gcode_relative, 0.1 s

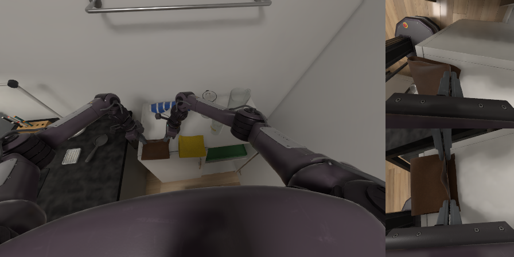R 490 109 380, -19 47 -86, 98 0 -21, 3. L 488 227 380, -21 -28 -94, 98 -1 -21, 3. Base. Camera 127 -6 1039, 53 -6 -84, -11 -99 0

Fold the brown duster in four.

T1 G91 G1 X0.8 Y0.1 Z0.4 A0.1 B-0.6 C0.0 S21.6
T2 G91 G1 X0.7 Y-0.4 Z0.5 A-0.2 B-0.9 C0.0 S21.7
